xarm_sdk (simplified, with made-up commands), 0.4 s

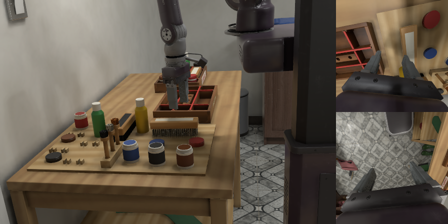R 311 -158 354, 0 0 -100, 0 100 0, 94. L 186 402 97, 0 0 -100, -90 43 0, 60. Base. Camera -994 297 480, 94 11 -33, 9 -99 -8
right.set_servo_cartesian([311.3, -158.5, 354.0, -180.0, -0.1, -180.0])
right.set_gripper_position(850)
left.set_servo_cartesian([185.5, 402.0, 97.0, -179.8, -0.2, -115.7])
left.set_gripper_position(538)
base.move(0.0, 0.0, 0.0)

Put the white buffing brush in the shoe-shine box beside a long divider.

right.set_servo_cartesian([311.2, -158.5, 353.9, -180.0, -0.1, -180.0])
left.set_servo_cartesian([142.2, 411.9, 100.1, -180.1, -0.4, -99.2])
